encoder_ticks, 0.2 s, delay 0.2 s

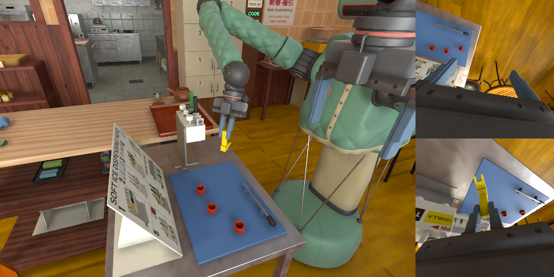R joints 124 33 -122 125 -90 52 54, 650 -18 146, 27 20 -94, -59 81 0, 17. L joints 135 61 -115 108 114 -98 44, 674 389 366, 0 0 -100, 0 100 0, 110. Torso joints 445. Base. Camera 993 564 519, -37 -78 -50, -91 42 1
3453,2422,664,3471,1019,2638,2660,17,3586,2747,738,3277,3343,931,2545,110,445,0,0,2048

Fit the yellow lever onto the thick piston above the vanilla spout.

3432,2485,717,3481,1149,2639,2229,0,3585,2748,738,3277,3342,932,2544,110,446,0,0,2048
